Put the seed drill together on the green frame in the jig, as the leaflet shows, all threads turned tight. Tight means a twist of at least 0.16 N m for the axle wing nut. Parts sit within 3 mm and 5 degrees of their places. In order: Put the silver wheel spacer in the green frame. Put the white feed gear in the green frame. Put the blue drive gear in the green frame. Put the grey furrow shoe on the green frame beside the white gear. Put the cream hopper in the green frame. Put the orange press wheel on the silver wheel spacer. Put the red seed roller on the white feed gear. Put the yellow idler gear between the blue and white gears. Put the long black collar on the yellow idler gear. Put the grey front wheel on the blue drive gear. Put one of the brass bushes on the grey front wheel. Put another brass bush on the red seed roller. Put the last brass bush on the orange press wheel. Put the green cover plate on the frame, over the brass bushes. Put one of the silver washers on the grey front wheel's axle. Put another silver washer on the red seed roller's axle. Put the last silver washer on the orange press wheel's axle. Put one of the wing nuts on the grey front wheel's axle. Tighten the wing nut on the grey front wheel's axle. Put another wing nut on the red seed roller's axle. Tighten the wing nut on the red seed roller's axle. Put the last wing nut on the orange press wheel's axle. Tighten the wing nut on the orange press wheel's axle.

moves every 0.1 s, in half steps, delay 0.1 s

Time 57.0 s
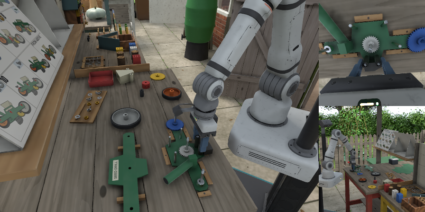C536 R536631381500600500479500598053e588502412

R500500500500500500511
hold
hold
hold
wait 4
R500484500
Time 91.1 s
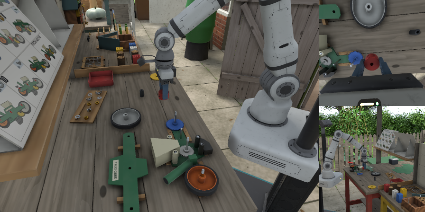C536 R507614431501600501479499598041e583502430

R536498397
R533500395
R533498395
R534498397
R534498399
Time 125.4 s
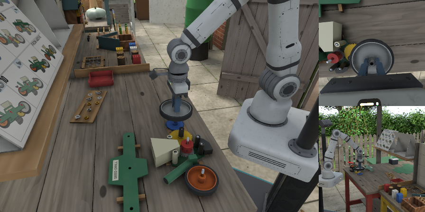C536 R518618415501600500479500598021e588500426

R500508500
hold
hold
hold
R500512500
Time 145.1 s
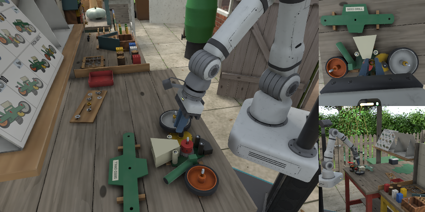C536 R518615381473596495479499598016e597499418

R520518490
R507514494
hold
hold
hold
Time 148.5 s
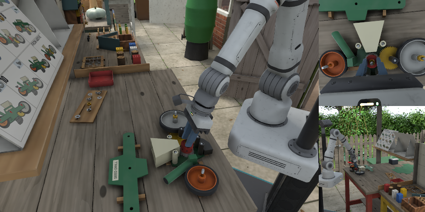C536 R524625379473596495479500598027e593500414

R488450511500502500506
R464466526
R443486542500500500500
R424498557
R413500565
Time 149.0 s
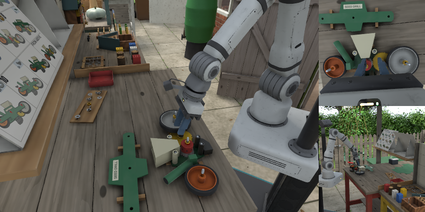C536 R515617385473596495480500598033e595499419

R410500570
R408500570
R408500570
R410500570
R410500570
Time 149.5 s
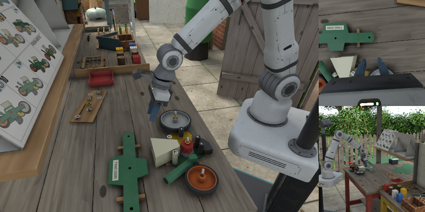C536 R491617403474596494480500598033e581503421

R410500568
R410500568
R410500570
R410498570
R410500568
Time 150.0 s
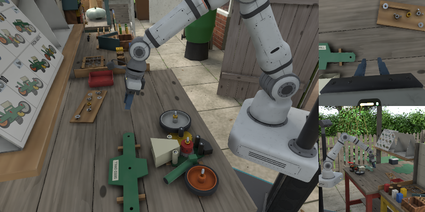C536 R467617422474596494480500598033e564512427

R410500568
R410500568
R410498568
R410500568
R410502568
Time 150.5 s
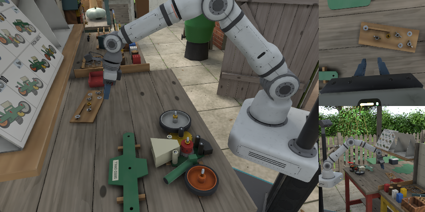C536 R442617439474596494480500598033e546526435

R413508565
R425528550
R439548533
R460552514
R478542503
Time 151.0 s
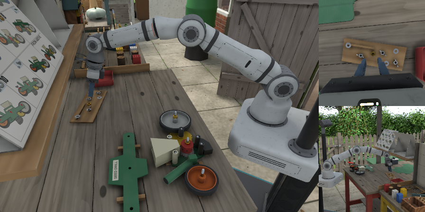C536 R423624452474596494480500598033e530550442

R491526498
R496516499
hold
hold
hold
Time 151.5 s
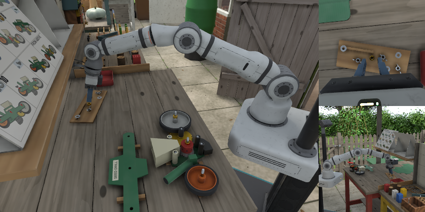C536 R420630452473596494480500598033e527556443

hold
hold
R496512499500500500492
R492524500
R490532500
R490530500
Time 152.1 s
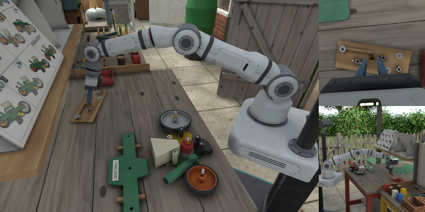C536 R420632452473596494480500598025e526558443

R494522499
R496514499
hold
hold
hold
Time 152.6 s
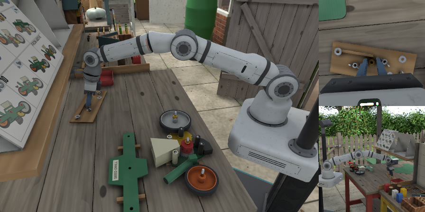C536 R418637452473596494480500598025e524563443

hold
R500502500500500500474
hold
hold
R500502500
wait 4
R502486500
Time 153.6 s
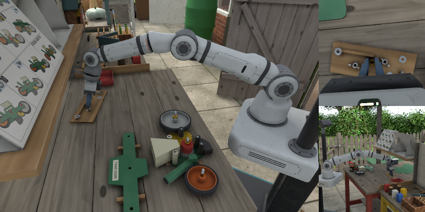C536 R418637452473596494480500598016e524563443

R506466501
R517436503
R531416502
R548414484
R562430463
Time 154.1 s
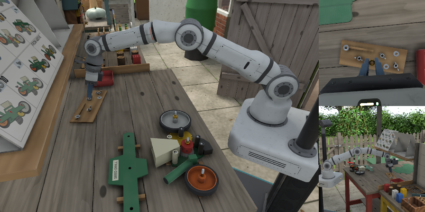C536 R423623452473596494480500598016e528553443

R571458440
R576484425
R579498420
R579498418
R579498420
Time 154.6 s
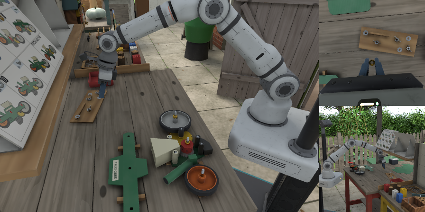C536 R442616435473596495480500598016e544529435

R577500419
R577500419
R578498421
R578498421
R578498421
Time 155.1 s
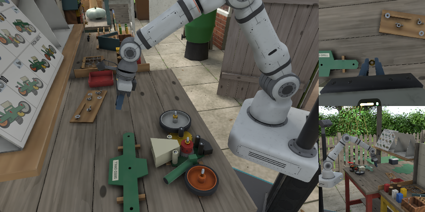C536 R463616414473596495480500598016e559515425

R577498419
R577498419
R578498421
R578500421
R577498419
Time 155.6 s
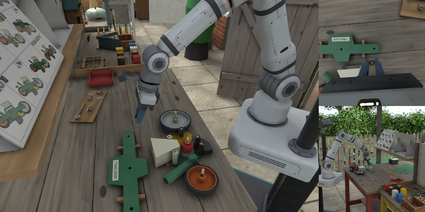C536 R484615393473596495480500598016e573507418

R577498419
R578498421
R579500420
R579500418
R577500419
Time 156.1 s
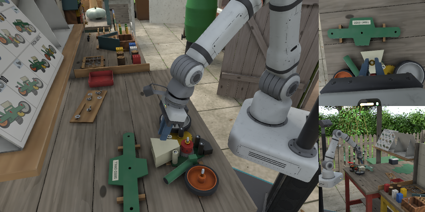C536 R505615371473596495480499598016e585503412

R578498421
R578498423
R570498426
R560500436
R544508454
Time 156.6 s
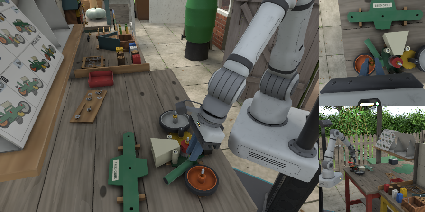C536 R525615351473596495480499598016e593502406

R528516470
R515516483
R505514495
hold
hold
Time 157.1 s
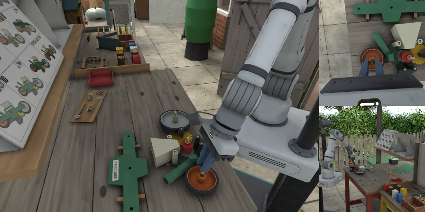C536 R531618345473596495480499598016e594502403

R500500500
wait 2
R500506500
R502512502
R502516502
R500514500
R500512500
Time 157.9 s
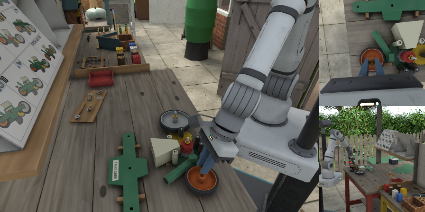C536 R531620346473596495480500598016e593503402

R500510500
R500506500
hold
hold
hold
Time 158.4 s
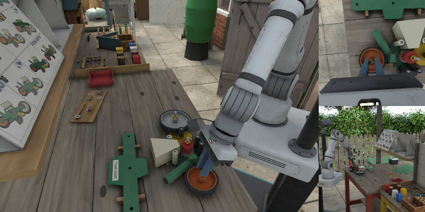C536 R531623346473596495480500598016e592504400

R500506500
R500516500
R500520500
R500516500
R500512500
R500508500
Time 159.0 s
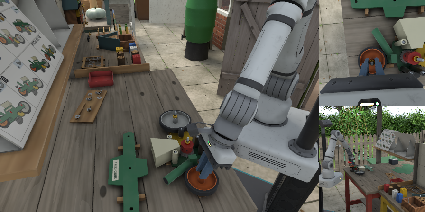C536 R531626346473596495480500598016e591505399

R500504500
hold
hold
R500500502500500500511
hold
R500500500
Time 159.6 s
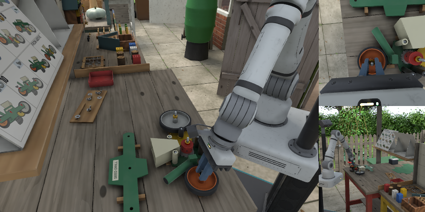C536 R531627346473596495480500598020e590505398

hold
hold
hold
R500484500
R500466500
R496452503500502500500
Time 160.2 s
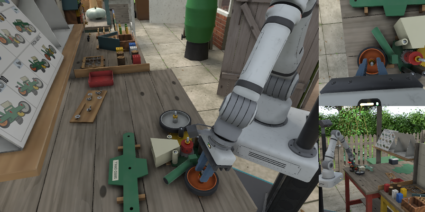C536 R531626346473596495480499598027e591505399

R493448506502506498540
R480466514501514494540
R472488522501522487540
R463500526501530485540
R459502527501532484540
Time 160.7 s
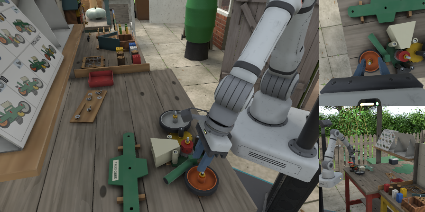C536 R527617348477597498489499599041e592503403

R459502529499534484540
R457502529499534484540
R457500529499534484540
R459500529497532484533
R459500527495532485500
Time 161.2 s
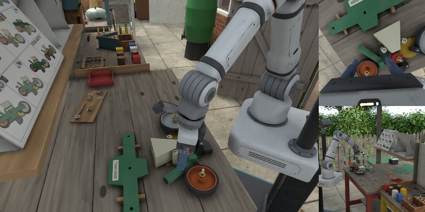C536 R516617356492600502520499598086e582507402

R459502527495534485500
R457502527495534485500
R459500527493532485500
R458500525491532488500
R458500525491534488500
